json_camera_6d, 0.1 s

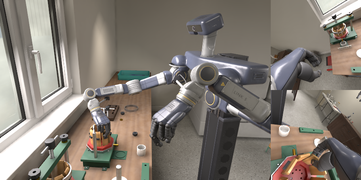R -173 248 1046, 0 95 31, 69 23 -69, 6, tips 15 35 124, 23 56 125, 6 55 125, -10 43 56, -22 42 51. L 89 159 582, -1 95 31, 93 -10 36, 16, tips 15 -31 125, 24 -63 125, 6 -63 125, -10 -41 66, -21 -39 60. Base. Camera 735, 1 -95 -31
{"right": {"position": [-0.173, 0.248, 1.046], "rotation": [0.728, -0.219, 0.650, 0.686, 0.226, -0.692], "gripper": 0.006, "thumb": [0.015, 0.035, 0.124], "index": [0.023, 0.056, 0.125], "middle": [0.006, 0.055, 0.125], "ring": [-0.010, 0.043, 0.056], "little": [-0.022, 0.042, 0.051]}, "left": {"position": [0.089, 0.159, 0.582], "rotation": [-0.372, -0.292, 0.881, 0.928, -0.105, 0.357], "gripper": 0.016, "thumb": [0.015, -0.031, 0.125], "index": [0.024, -0.063, 0.125], "middle": [0.006, -0.063, 0.125], "ring": [-0.010, -0.041, 0.066], "little": [-0.021, -0.039, 0.060]}, "base": [0.000, 0.000, 0.000]}

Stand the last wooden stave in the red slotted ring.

{"right": {"position": [-0.173, 0.248, 1.047], "rotation": [0.728, -0.218, 0.650, 0.685, 0.227, -0.692], "gripper": 0.007, "thumb": [0.015, 0.033, 0.124], "index": [0.023, 0.058, 0.125], "middle": [0.006, 0.057, 0.125], "ring": [-0.010, 0.043, 0.056], "little": [-0.022, 0.042, 0.051]}, "left": {"position": [0.089, 0.159, 0.582], "rotation": [-0.372, -0.292, 0.881, 0.928, -0.105, 0.357], "gripper": 0.017, "thumb": [0.015, -0.032, 0.125], "index": [0.024, -0.063, 0.125], "middle": [0.006, -0.063, 0.125], "ring": [-0.010, -0.041, 0.066], "little": [-0.021, -0.039, 0.059]}, "base": [0.000, 0.000, 0.000]}
